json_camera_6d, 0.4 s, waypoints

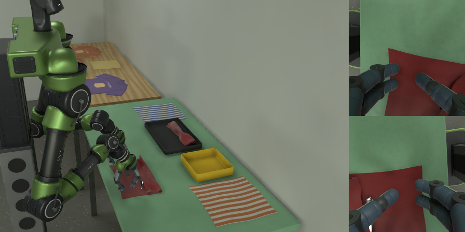R -204 304 1612, -3 91 42, -96 10 -27, 22, tips 0 -20 145, 12 19 147, -12 19 147. L -280 210 1805, -3 90 43, 91 -16 39, 22, tips 0 20 146, 12 -19 147, -12 -19 147. Base. Camera 1014, 3 -90 -43
{"right": {"position": [-0.204, 0.304, 1.612], "rotation": [0.285, 0.412, -0.865, -0.958, 0.098, -0.269], "gripper": 0.022, "thumb": [0.000, -0.020, 0.145], "index": [0.012, 0.019, 0.147], "middle": [-0.012, 0.019, 0.147]}, "left": {"position": [-0.280, 0.210, 1.805], "rotation": [-0.424, -0.398, 0.814, 0.905, -0.159, 0.394], "gripper": 0.022, "thumb": [0.000, 0.020, 0.146], "index": [0.012, -0.019, 0.147], "middle": [-0.012, -0.019, 0.147]}, "base": [0.000, 0.000, 0.000]}

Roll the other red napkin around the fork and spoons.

{"right": {"position": [-0.205, 0.329, 1.622], "rotation": [0.277, 0.419, -0.865, -0.960, 0.088, -0.265], "gripper": 0.021, "thumb": [0.000, -0.021, 0.145], "index": [0.012, 0.020, 0.147], "middle": [-0.012, 0.019, 0.147]}, "left": {"position": [-0.284, 0.235, 1.816], "rotation": [-0.460, -0.391, 0.797, 0.887, -0.172, 0.428], "gripper": 0.022, "thumb": [0.000, 0.021, 0.146], "index": [0.012, -0.020, 0.147], "middle": [-0.012, -0.020, 0.147]}, "base": [0.000, 0.000, 0.000]}
